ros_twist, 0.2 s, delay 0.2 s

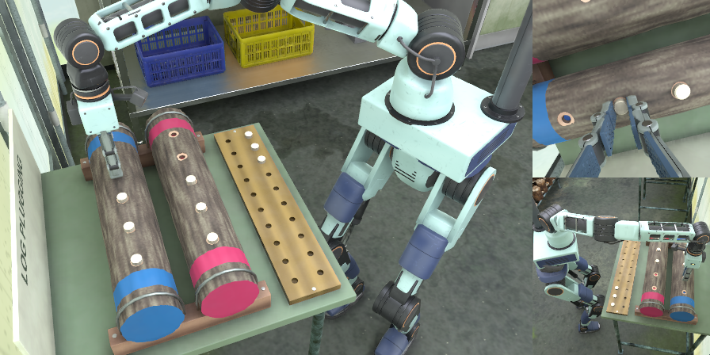R 593 -349 157, 0 -1 -100, 41 91 0, 18. Base. Camera 893 420 887, -49 -51 -71, -72 69 0

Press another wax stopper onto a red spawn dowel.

twist: {linear: {x: -0.002, y: 0.003, z: 0.017}, angular: {x: 0.00, y: -0.01, z: 0.00}}
gripper: {position: 0.032}
cmd_vel: {linear: {x: 0.000, y: 0.000}, angular: {z: 0.00}}
